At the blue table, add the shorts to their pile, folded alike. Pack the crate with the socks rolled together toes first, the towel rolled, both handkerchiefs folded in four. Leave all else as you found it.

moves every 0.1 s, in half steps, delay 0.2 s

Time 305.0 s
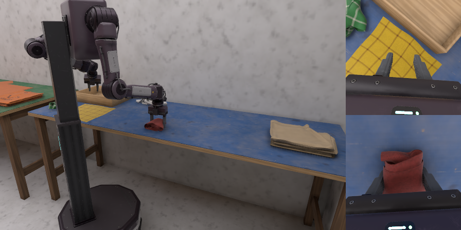C521 R478642585501600500594499467068e433566513 L354607668483588544597508522043e312526581

R501502498500500500497
hold
R500502500500500500497
hold
hold
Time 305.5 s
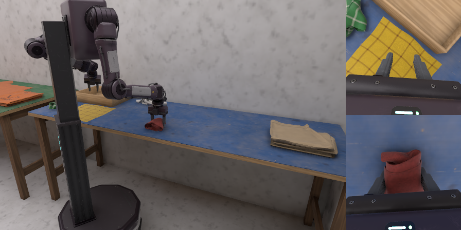C521 R478642585501600499594499467060e433566513 L354607668483588544597508522043e312526581

hold
R500502500502500501497
R500502500502500501496
R498502499500500500497
hold
R501502498500500500497
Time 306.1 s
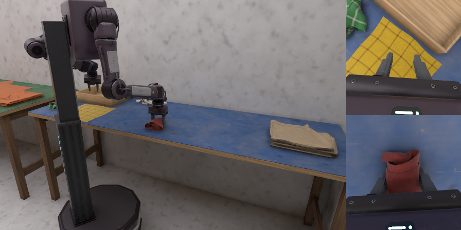C521 R478642585500600500594500467054e433566513 L354607668483588544597508522043e312526581

hold
R500502500
hold
R498502499500500500497
R500502500500500500508
